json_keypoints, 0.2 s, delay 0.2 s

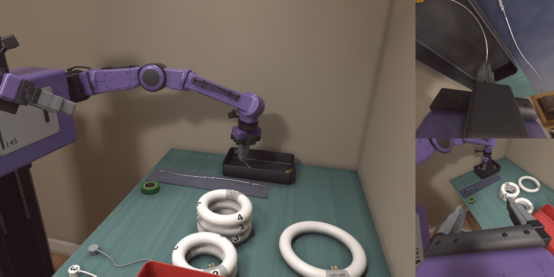R 360 -79 366, 40 74 -53, 91 -37 18, 94. L 632 437 63, -14 12 -98, -68 -73 1, 0. Base. Camera 930 -560 573, -37 84 -39, 92 40 0
{"right": {"points": [311.8, -168.1, 429.8, 308.3, -57.8, 356.0, 412.3, -100.0, 376.0]}, "left": {"points": [648.3, 423.6, 181.0, 625.2, 430.1, 63.0, 638.8, 444.8, 62.9]}, "base": [0.0, 0.0, 0.000]}

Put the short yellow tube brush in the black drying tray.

{"right": {"points": [311.7, -168.4, 429.8, 308.3, -57.9, 355.9, 412.2, -100.2, 375.9]}, "left": {"points": [650.1, 423.7, 180.6, 627.8, 432.2, 62.5, 642.3, 446.1, 62.5]}, "base": [0.1, 0.0, 0.000]}
